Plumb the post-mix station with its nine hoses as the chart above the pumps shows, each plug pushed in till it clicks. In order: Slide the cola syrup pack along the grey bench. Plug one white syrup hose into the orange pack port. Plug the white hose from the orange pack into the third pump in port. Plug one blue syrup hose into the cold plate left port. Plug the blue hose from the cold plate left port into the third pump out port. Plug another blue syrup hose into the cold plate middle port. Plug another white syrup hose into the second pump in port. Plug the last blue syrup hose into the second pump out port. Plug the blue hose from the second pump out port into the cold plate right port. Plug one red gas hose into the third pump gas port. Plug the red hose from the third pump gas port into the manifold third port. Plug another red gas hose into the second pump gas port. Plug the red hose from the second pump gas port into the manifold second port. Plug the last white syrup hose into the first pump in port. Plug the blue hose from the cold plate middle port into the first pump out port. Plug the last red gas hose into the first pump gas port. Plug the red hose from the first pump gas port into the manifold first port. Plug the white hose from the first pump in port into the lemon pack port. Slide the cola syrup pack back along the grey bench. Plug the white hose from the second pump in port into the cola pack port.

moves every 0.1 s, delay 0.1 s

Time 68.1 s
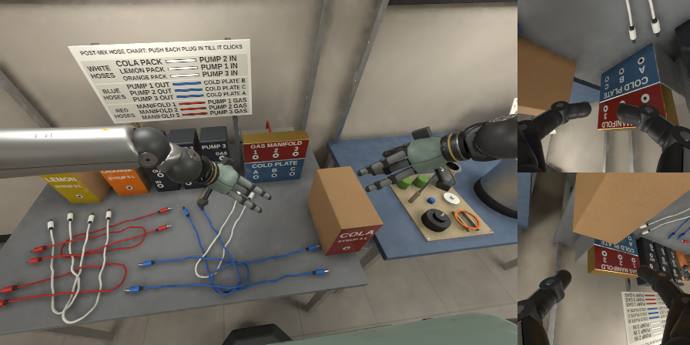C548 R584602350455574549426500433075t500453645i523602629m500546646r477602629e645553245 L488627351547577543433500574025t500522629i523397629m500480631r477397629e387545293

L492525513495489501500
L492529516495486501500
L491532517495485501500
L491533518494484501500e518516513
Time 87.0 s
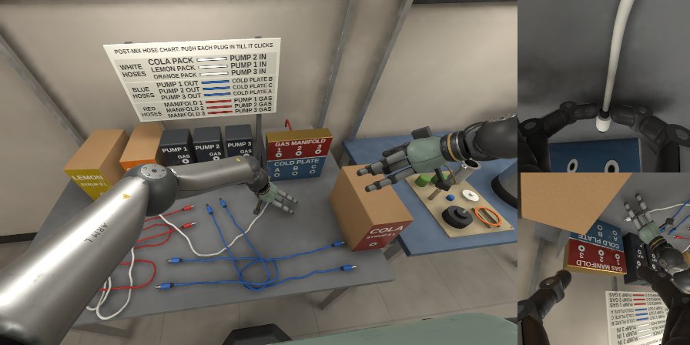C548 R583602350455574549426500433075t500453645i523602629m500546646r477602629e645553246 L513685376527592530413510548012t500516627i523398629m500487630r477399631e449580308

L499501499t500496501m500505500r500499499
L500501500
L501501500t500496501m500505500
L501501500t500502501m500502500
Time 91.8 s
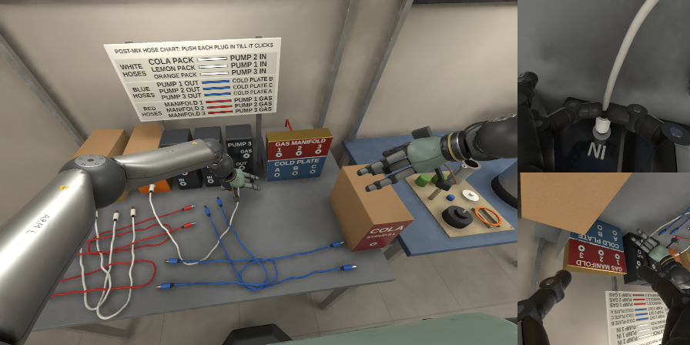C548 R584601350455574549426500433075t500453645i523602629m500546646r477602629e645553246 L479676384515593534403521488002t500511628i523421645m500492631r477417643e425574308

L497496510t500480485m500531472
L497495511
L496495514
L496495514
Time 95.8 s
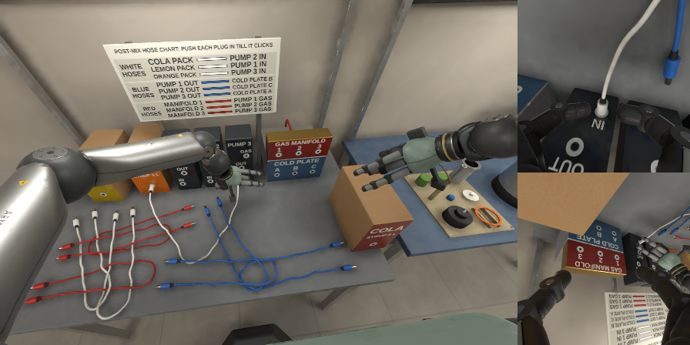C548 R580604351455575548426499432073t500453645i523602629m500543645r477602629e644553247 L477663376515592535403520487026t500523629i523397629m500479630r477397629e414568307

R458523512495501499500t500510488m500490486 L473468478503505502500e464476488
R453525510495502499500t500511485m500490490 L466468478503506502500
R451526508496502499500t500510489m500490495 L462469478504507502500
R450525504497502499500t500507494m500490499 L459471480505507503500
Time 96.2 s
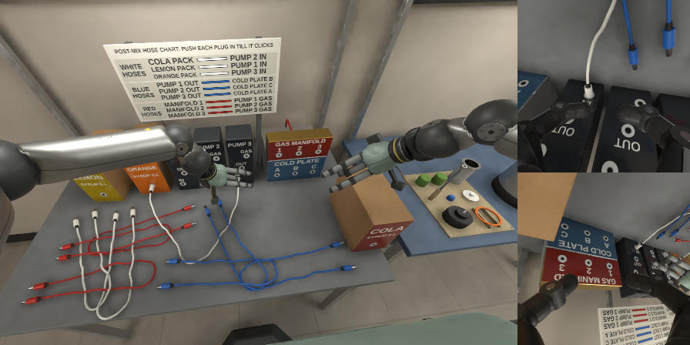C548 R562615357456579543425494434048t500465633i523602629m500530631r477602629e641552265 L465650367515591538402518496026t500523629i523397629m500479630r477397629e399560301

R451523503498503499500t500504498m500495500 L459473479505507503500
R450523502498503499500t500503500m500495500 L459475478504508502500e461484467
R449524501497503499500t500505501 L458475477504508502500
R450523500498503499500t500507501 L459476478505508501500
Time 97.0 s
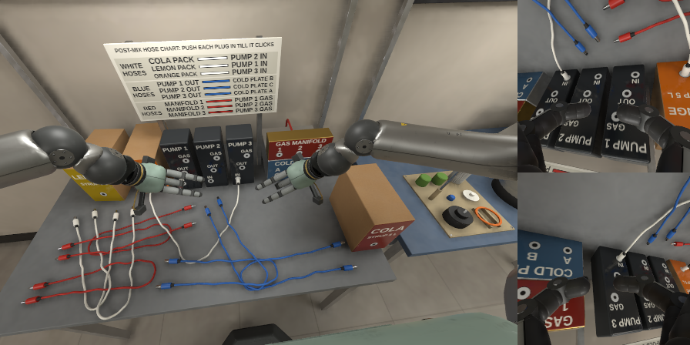C548 R520636359462584540419491442024t500476628i523603629m500518630r477603629e618559303 L430628349520585548403511521026t500523629i523397629m500479630r477397629e366549267

R450523500498503499500t500502501i500499500m500502501r500499500 L459474478505508501500e481498447
R451523500498503499500i500502498r500502498 L459475479505507501500e485499447
R451524500498503499500t500500501i500504496r500504496 L459475478506507501500
R452525501498503499500i500504496r500504496e446515519 L460475477506508501500
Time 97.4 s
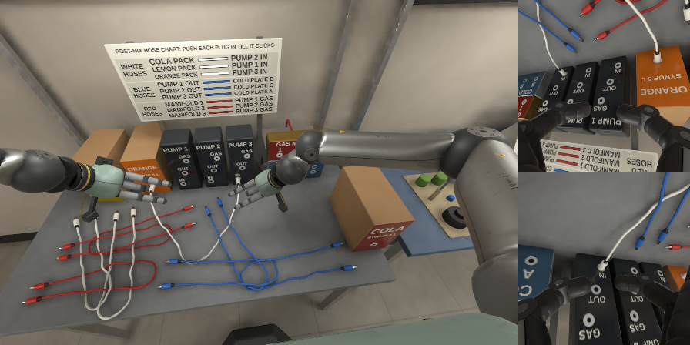C548 R498647359466586538416490446024t500478629i523599632m500519631r477599632e597566317 L412617341524582552406507532026t500523629i523397629m500479630r477397629e357549243

R451525501497503500500i500504496m500501500r500504496e445516514 L462474476506508501500
R451523500497503500500i500504496r500504496e445515510 L466476475506507501500
R452523500498503500500i500504496r500504496 L470477475506506500500
R458527502499503500500 L478481478505504500500
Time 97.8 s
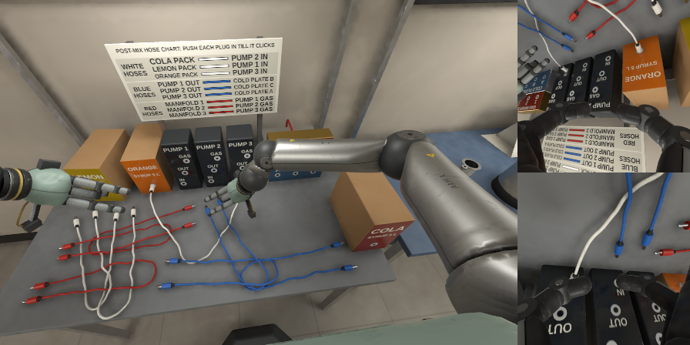C548 R477658360468588536414489451025t500478629i523599632m500521631r477599632e574573324 L396607330530577557410502543026t500523629i523397629m500479630r477397629e355553220

R467531503499502500500 L486486484504503501500
R480530504499501500500 L494492491
R492523505i500504496r500504496
R499513503
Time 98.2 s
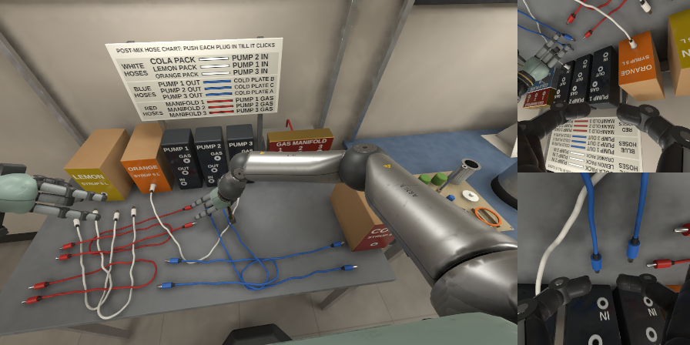C548 R464671362470589535412489453025t500478629i523599633m500521631r477599633e557580323 L391602325531574559412500547026t500523629i523397629m500479630r477397629e357556209

hold
R501498499i500504496r500504496
hold
hold
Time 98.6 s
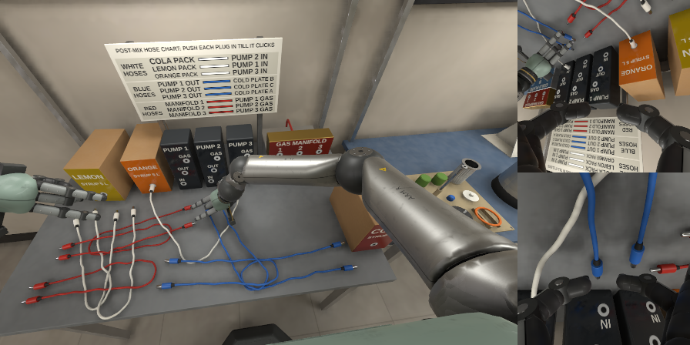C548 R464673363470589535412488453025t500478629i523598633m500521631r477598633e555582322 L391602325531574559412500547026t500523629i523397629m500479630r477397629e357555209

Ri500504496r500504496
R502499500 L503499500
hold
R502499500 L503499499
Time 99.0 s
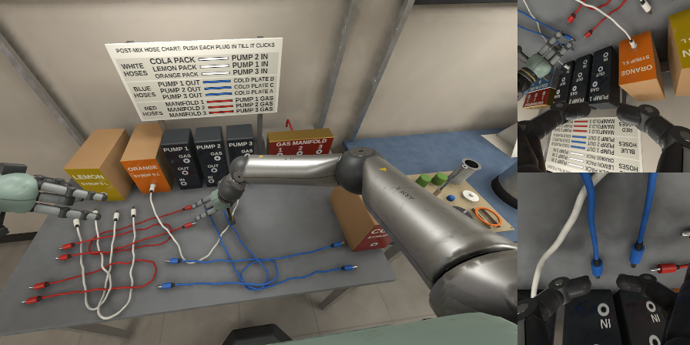C548 R464673363470589535412488453025t500478629i523598633m500521631r477598633e555582322 L391602325531574559412500547026t500523629i523397629m500479630r477397629e357555209

Ri500504496r500504496
hold
hold
R500507502500503500500t500503500i500505496m500496500r500505496
R499516505500505500500t500502499m500496498
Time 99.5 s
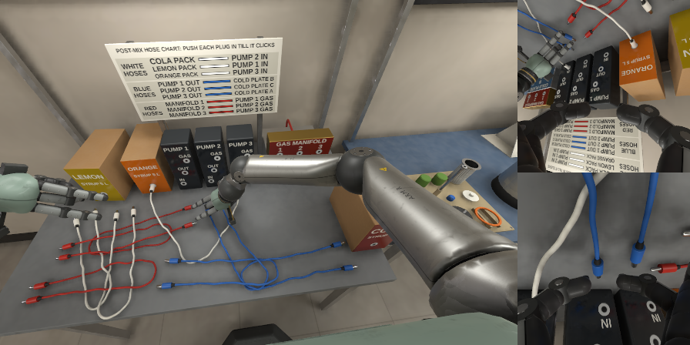C548 R464673363470589535412488453025t500478629i523598633m500521631r477598633e555582322 L391602325531574559412500547026t500523629i523397629m500479630r477397629e357555209

R499521506500504500500t500509496i500502498m500486493r500502498
R500521506500504500500t500502500i500503497m500498500r500503497
R499517504t500502499i500502498m500496499r500502498
R500513502t500509496i500501499m500487494r500501499
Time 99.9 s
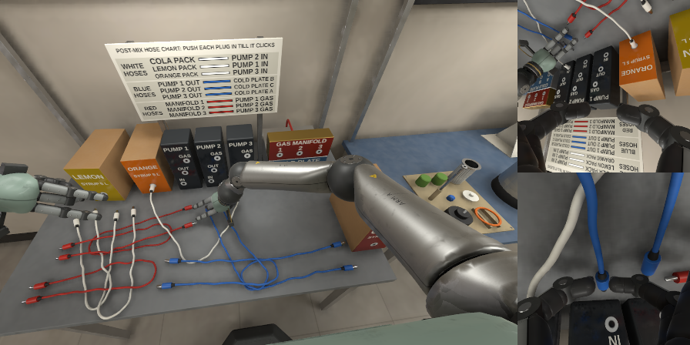C548 R463681366472589537409488459011t500483627i523599632m500512627r477599632e551587320 L391602325531574559412500547026t500523629i523397629m500479630r477397629e357555209

R501506500t500500501i500504497m500502502r500504497
Rm500504503
Ri500502498m500509505
Rt500496503i500502498
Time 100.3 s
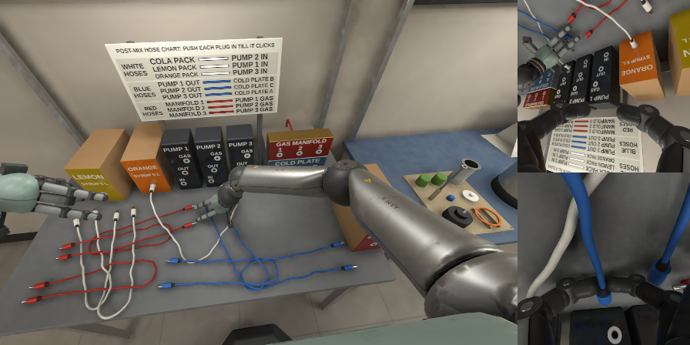C548 R463684367472589537409488460009t500486626i523601631m500512629r477601631e549589319 L391602325531574559412500547026t500523629i523397629m500479630r477397629e357555209

Rt500495504m500502500
R502502499t500499503m500497499
R501502500t500503502m500494499
R501501501
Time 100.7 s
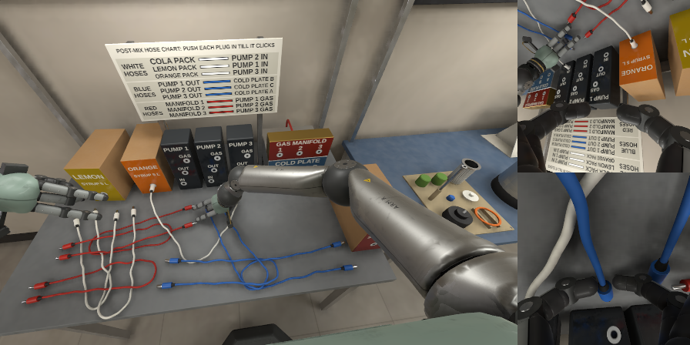C548 R463684367472589537409489460014t500485627i523603629m500516631r477603629e549588319 L391602325531574559412500547026t500523629i523397629m500479630r477397629e357555210

R500501501t500503502m500495500e496498500
R500501501t500501500i500499501m500493497r500499501e495498500
R500501501t500509495i500495504m500481488r500496504
Rt500516489i500494505m500472477r500494505
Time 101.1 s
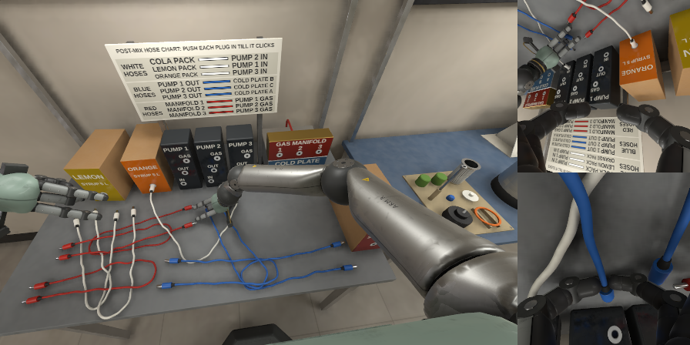C548 R463684368473589537409489460006t500488627i523603629m500512631r477603629e548588320 L391602325531574559412500547026t500523629i523397629m500479630r477397629e357555210

Rt500518488i500494505m500471474r500493505
R501500499i500494505m500471476r500492506
Ri500494505r500495504
Ri500494505r500498502
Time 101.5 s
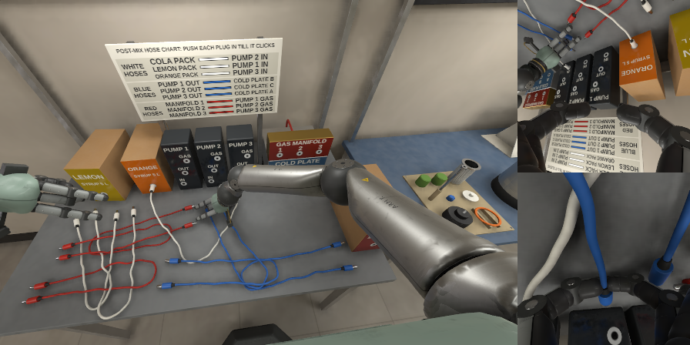C548 R462685368472589537409488460001t500490625i523599632m500509629r477592638e548588319 L391603325531574559412500547026t500523629i523397629m500479630r477397629e357555209

Rt500517489i500494505
hold
R501498500i500492506r500499500
R502490500
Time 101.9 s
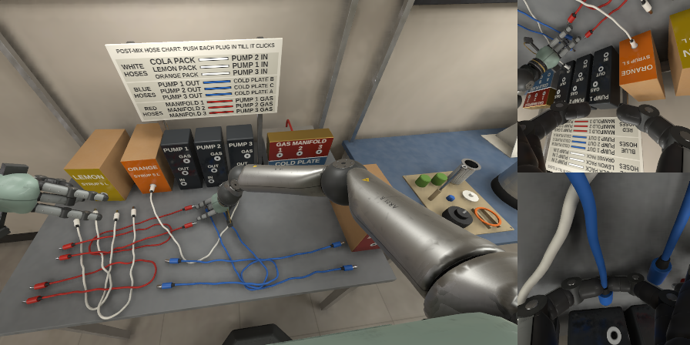C548 R462684368472589537409488460001t500491626i523597634m500509629r477589640e548588319 L391602325531574559412500547026t500523629i523397629m500479630r477397629e357555209

R503478501i500492506r500497502
R506464501501501500500t500516490m500472477r500494503
R511456501500502500500t500513493i500496503m500476483r500493504
R522457503498503500500t500510495i500496502m500480487e521478509
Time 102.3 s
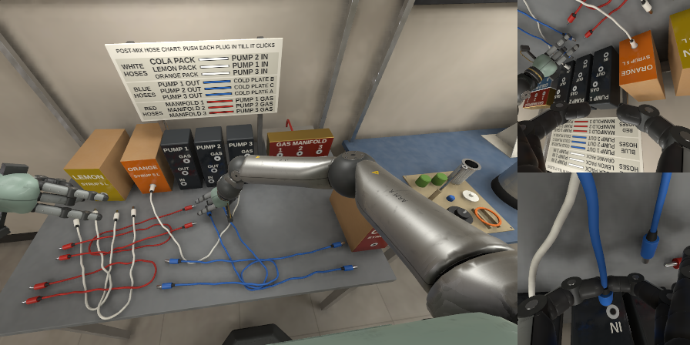C548 R464674368472588538409488461001t500491626i523589640m500509629r477585642e552584321 L391603325531574559412500547026t500523629i523397629m500479630r477397629e357555209

R533462505497503500500i500498501r500495502e528478508
R544479506496504500500t500513493m500477484r500497501e534485504
R551491508495506500500t500515491i500498501m500474480
R552487509495506500500t500516489m500472477r500498501
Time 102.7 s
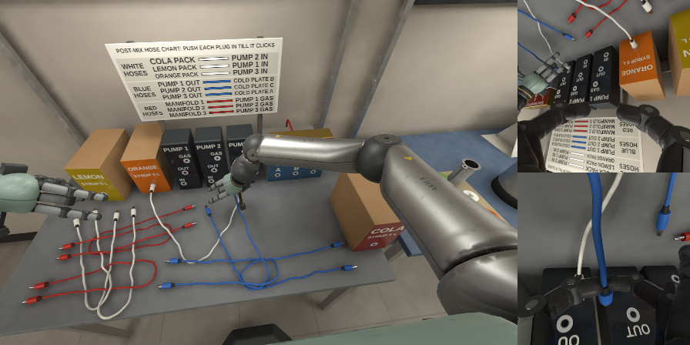C548 R479661371474590535407486466002t500490627i523586642m500510630r477579645e564576324 L391602325531574559412500547026t500523629i523397629m500479630r477397629e357555209

R548479508496505500500
R549485507495505500500t500513493i500497501m500476483r500497501
R549501506495505501500t500514491m500474480r500499500
R548517506495505501500i500497501m500474481r500499500
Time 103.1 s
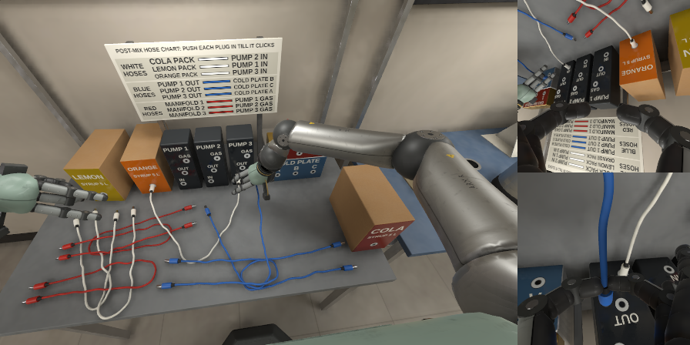C548 R500656374476592531405484475002t500491627i523583643m500510630r477576646e581572323 L391602325531574559412500547026t500523629i523397629m500479630r477397629e357555209

R545527506495505501500t500511494i500495502m500479485r500498501
R540533507495504502500t500508496i500494503m500484490e516510491
R533533508496503502500i500495502r500499500
R524527510498502501500t500508496i500498501r500501499
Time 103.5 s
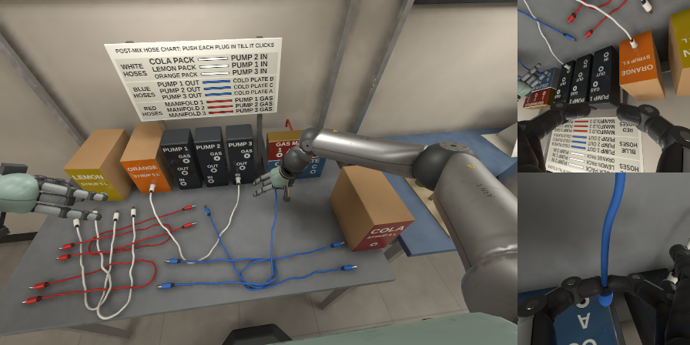C548 R518668377476594525404480482002t500490627i523577645m500510631r477575646e592575318 L391602325531574559412500547026t500523629i523397629m500479630r477397629e356555209

R512518510
R505509506500501500500
R502503501
Ri500501499m500483489r500502500
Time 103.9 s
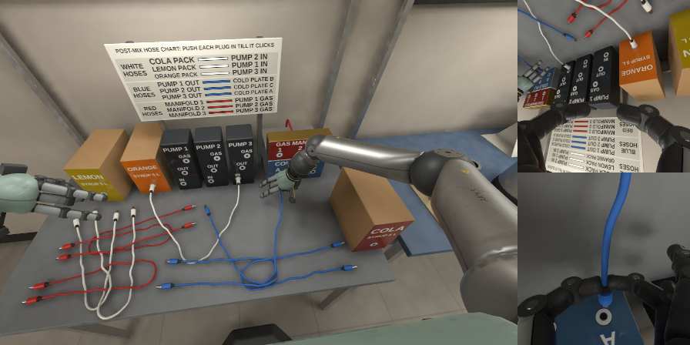C548 R523675381476594525403479484002t500490627i523576646m500510631r477576645e592579317 L391602325531574559412500547026t500523629i523397629m500479630r477397629e356555209

hold
hold
hold
R501499502502500501500
R501499505504501501500
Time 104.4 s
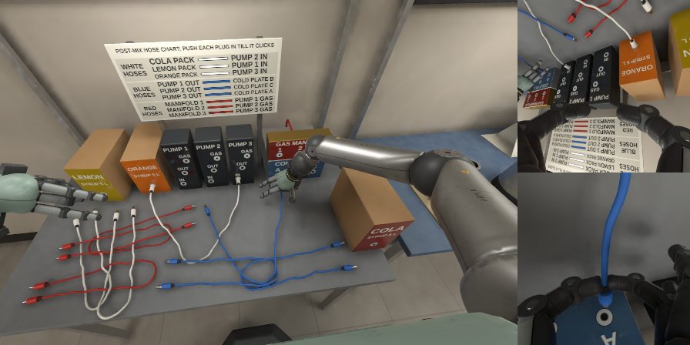C548 R523675381476594525403479485002t500490627i523577645m500510631r477578645e592579317 L391602325531574559412500547026t500523629i523397629m500479630r477397629e356555209

R501500506506501501500
R501500506506501501500
R502500506505501501500
R501499506505501501500
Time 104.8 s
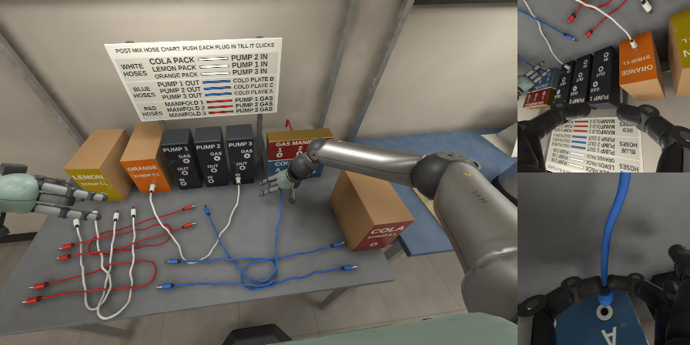C548 R523675384475592532403479484002t500490627i523577645m500510631r477578645e593580316 L391602325531574559412500547026t500523629i523397629m500479630r477397629e356555209

R501500506505500501500
R500500507
R500499507501501500500
R499499507500502500500
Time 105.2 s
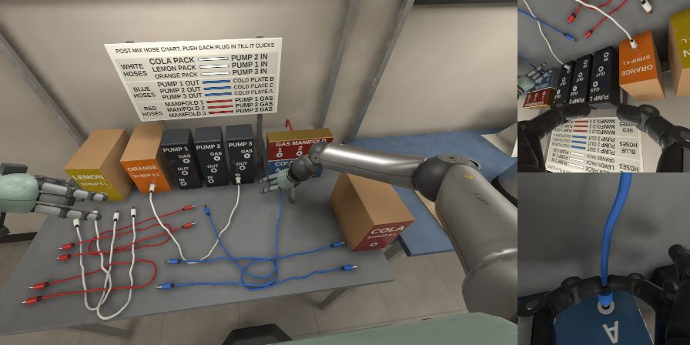C548 R523675387475589537404479484002t500490627i523577645m500510631r477578645e594581315 L391602325531574559412500547026t500523629i523397629m500479630r477397629e356555209

R500499507500503500500
R500499507
R500498508500502500500t500509495m500482488
R500497510t500511493m500479485
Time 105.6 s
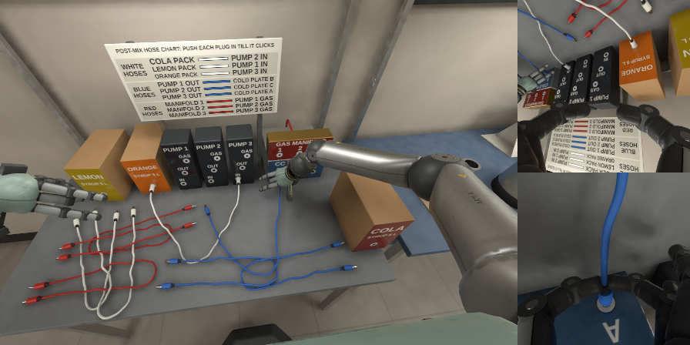C548 R523676390476589538403480487002t500490627i523577645m500510631r477578645e591581316 L391602325531574559412500547026t500523629i523397629m500479630r477397629e356555209

R500497510t500513492m500476482 L501499500
R500496512t500515490m500473479
R500496514501500501500t500517489m500471476
R499495515t500518488m500469474
